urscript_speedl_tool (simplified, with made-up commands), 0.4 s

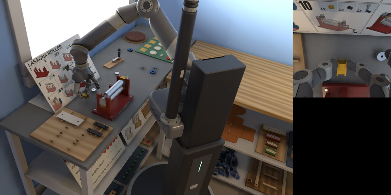R -281 951 1220, 0 100 0, 46 0 89, 14, tips 0 -20 175, 30 97 175, 0 17 178, -30 97 175. Base. Camera 1870, 5 62 79, 100 -8 0

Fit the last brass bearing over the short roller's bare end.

speedl(in_tool([-0.116, -0.027, -0.207, -0.04, -0.01, -0.02]), a=5)
rq_move(255)
set_thumb([0.000, 0.000, 0.000])
set_index([0.000, -0.005, 0.003])
set_middle([0.000, 0.000, 0.000])
set_ring([0.000, -0.005, 0.003])
set_base([0.000, 0.000, 0.000])
